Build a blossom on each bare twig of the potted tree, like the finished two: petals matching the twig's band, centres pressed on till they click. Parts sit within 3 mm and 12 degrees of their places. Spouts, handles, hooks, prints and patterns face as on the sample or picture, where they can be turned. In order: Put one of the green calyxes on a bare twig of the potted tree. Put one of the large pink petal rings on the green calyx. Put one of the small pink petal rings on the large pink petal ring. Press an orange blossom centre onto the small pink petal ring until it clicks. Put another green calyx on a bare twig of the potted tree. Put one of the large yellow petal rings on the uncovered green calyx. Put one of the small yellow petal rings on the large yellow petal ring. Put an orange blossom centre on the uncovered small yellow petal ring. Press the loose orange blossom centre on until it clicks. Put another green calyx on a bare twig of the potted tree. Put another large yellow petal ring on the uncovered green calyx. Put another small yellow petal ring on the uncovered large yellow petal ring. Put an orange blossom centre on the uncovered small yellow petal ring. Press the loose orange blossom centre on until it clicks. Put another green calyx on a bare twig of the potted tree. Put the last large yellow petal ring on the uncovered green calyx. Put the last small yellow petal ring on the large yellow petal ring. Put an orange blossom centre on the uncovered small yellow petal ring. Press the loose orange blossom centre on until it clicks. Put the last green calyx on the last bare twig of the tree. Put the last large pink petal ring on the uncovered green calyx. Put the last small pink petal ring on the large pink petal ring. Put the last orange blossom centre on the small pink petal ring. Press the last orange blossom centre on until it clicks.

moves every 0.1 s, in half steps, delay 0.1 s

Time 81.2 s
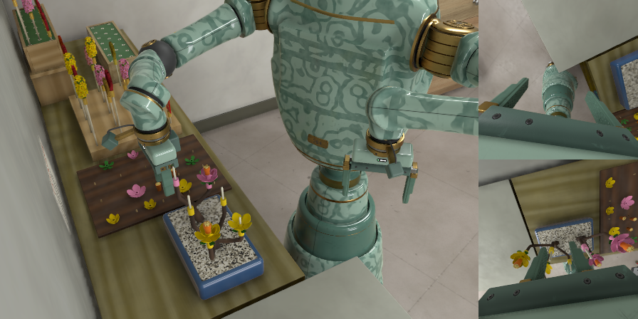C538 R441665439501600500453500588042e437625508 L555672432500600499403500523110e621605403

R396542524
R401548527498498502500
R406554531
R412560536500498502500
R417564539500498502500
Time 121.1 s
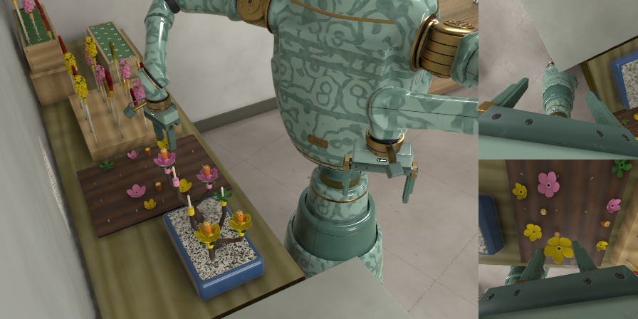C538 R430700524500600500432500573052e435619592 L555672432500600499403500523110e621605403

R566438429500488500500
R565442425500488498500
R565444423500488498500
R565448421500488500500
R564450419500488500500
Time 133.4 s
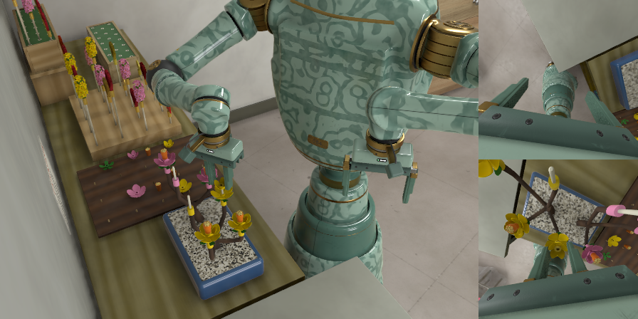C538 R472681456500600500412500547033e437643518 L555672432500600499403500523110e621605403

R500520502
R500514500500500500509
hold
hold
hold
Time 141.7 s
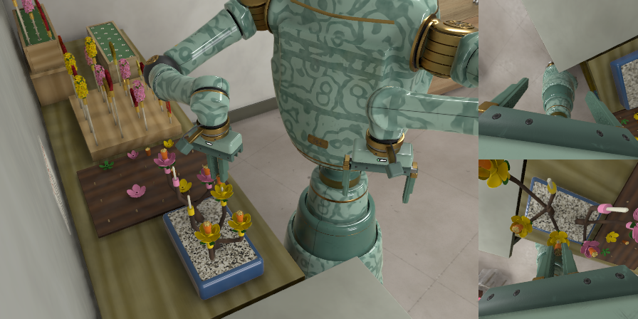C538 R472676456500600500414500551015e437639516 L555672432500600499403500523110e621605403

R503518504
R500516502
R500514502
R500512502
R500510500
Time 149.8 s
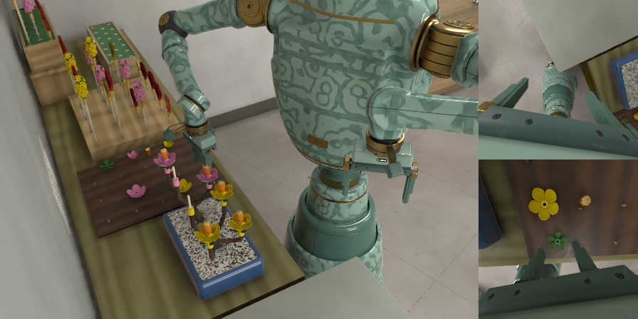C538 R453720522500600500442500581052e436638587 L555672432500600499403500523110e621605403

R500498500
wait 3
R500522500
R500544500
R500548500
R500538500
R500522500
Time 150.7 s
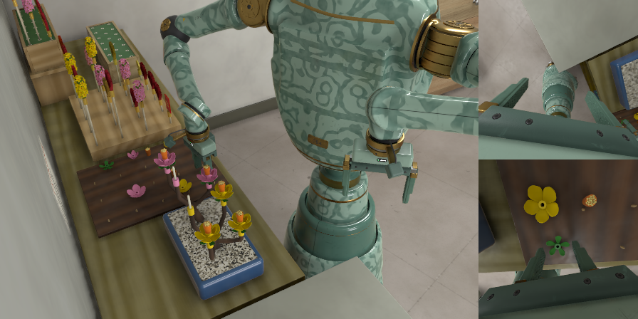C538 R452727522500600500442500581052e437642586 L555672432500600499403500523110e621605403

hold
hold
R502498502500500500497
hold
R500500500500500500497
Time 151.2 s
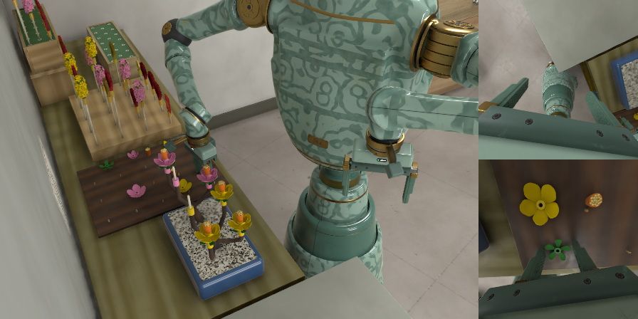C538 R452730522500600500442500581049e438644585 L555672432500600499403500523110e621605403

hold
R500500500500500500497
hold
R500498502500500500497
hold
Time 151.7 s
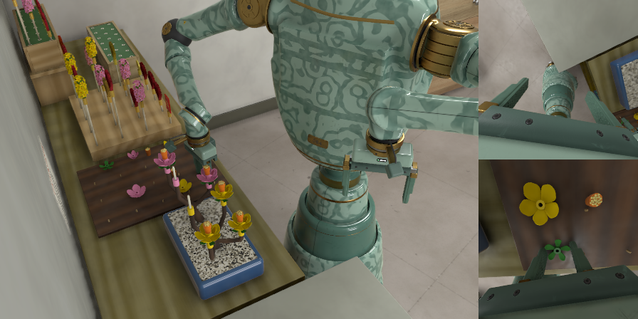C538 R452730522500600500442500581044e438644585 L555672432500600499403500523110e621605403

hold
hold
R500472500500498502500
R500442498500496502500
R503412491498494500500
R505396481500490498500
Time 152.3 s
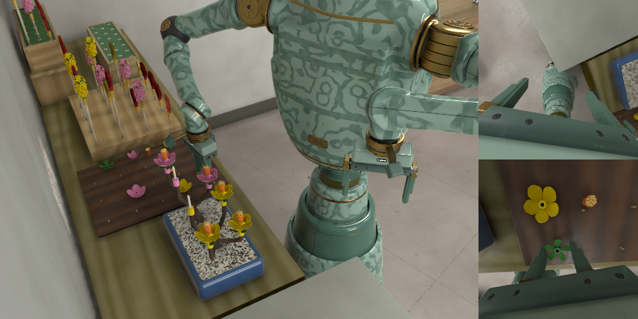C538 R452724522499600500441499580043e437641586 L555672432500600499403500523110e621605403

R507390469500488500500
R509394456500488500500
R514402445500488500500
R516406435502486500500
R517414427502486500500
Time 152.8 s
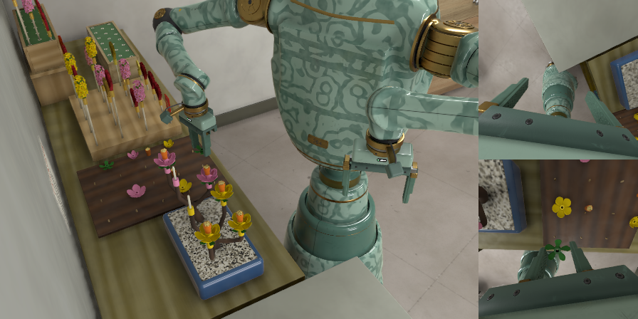C538 R455698513499600499433500575043e433635581 L555672432500600499403500523110e621605403

R518418418500488500500
R517426412500488500500
R518430408500488500500
R518436404500488500500
R515442403500488500500
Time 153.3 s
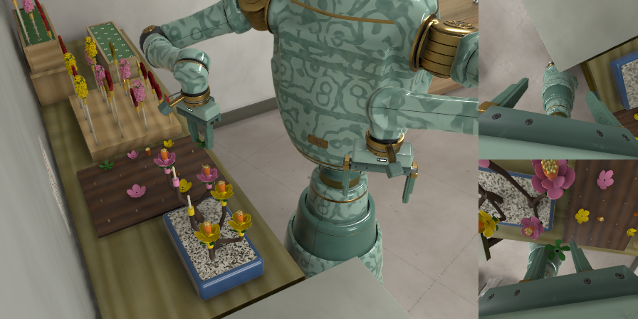C538 R459677492499600500425500567043e427637554 L555672432500600499403501523110e621605403

R513448399500488500500
R510452397500488500500e516478392
R508458394500488500500
R504464392498488500500
R495472389498488500500
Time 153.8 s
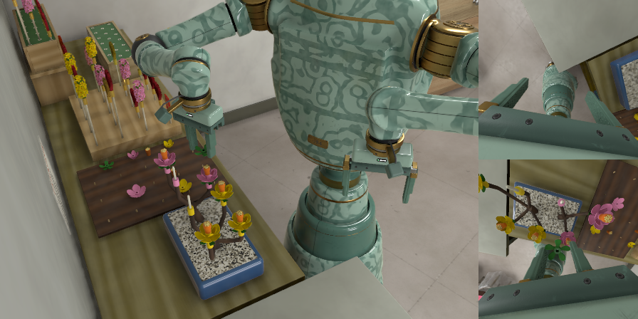C538 R462664465500600501419499558043e429630525 L555672432500600499403501523110e621605403

R487480391498488500500
R474494397498488500500
R462506411496488501500
R458514436496492501500
R462518461498494500500
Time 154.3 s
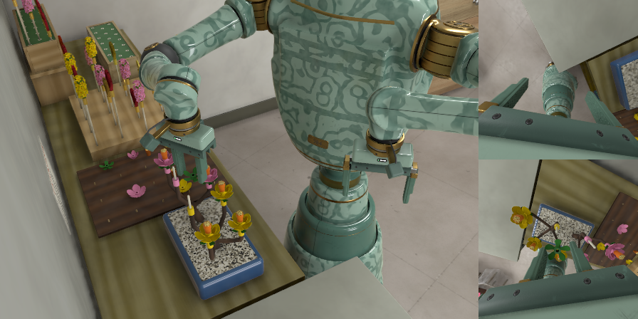C538 R458660438500600501413499549043e440627504 L555672432500600499403500523110e621605403

R475514484
hold
hold
hold
R500500502498500500500
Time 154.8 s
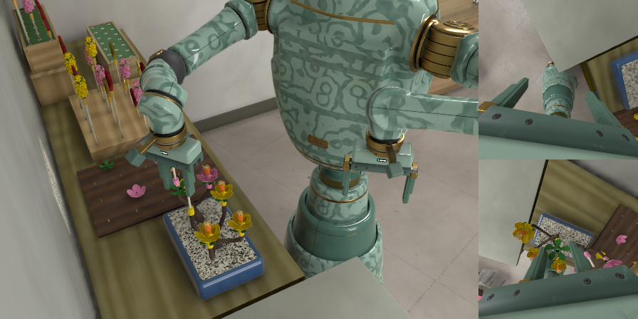C538 R453662433500600500411500547043e443629501 L555672432500600499403500523110e621605403

hold
R505504505
R512512514
R515516518
R510518515
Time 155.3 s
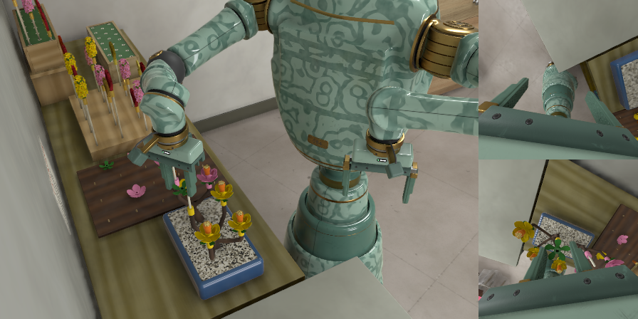C538 R454664434500600499411500547043e442630503 L555672432500600499403500523110e621605403

R505516507
R503514504
R502510500
R500510500
R500514500
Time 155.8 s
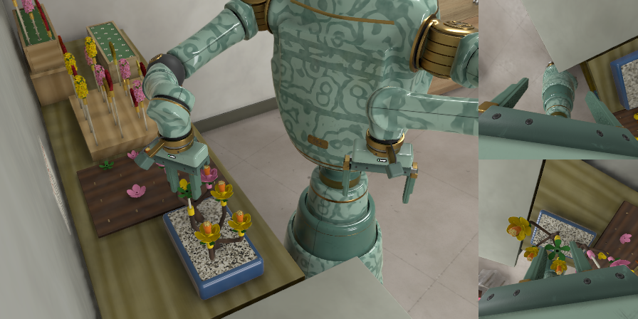C538 R455668436500600500412500547043e442633504 L555672432500600499403500523110e621605403

R500524502
R500532502
R500534500
R500528500
R500520500
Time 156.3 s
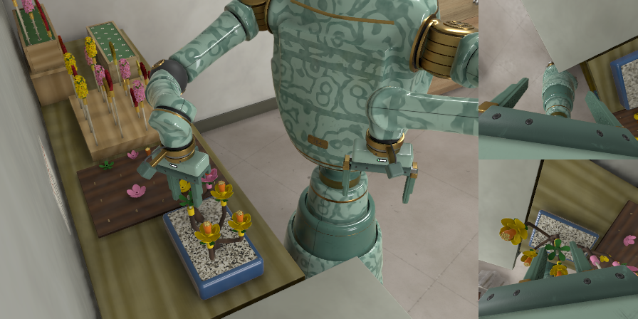C538 R455674436500600500411500546043e443637505 L555672432500600499403500523110e621605403

R500512500500500500509
Re506510499
R500500502
hold
hold
